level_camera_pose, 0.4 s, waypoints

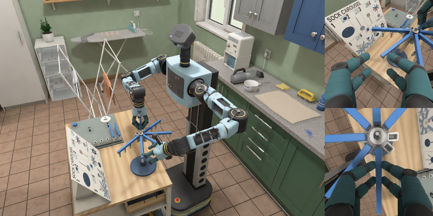R -136 882 1081, 1 99 -12, -100 0 -8, 5, tips 19 -11 130, 19 10 131, -19 10 130, -19 -11 130. L -69 825 799, -64 64 41, 54 0 84, 34, tips 18 25 131, 19 -25 131, -19 -25 131, -19 25 131. Base. Camera 1155, 0 57 82, 100 1 0
R466720520501599488400500492005t500500500i500500500m500500500r500500500 L483706450436564541554500584034t500500500i500500500m500500500r500500500 B500500500

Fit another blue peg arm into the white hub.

R472721520496599488403500526000t500520490i500468479m500470480r500532480
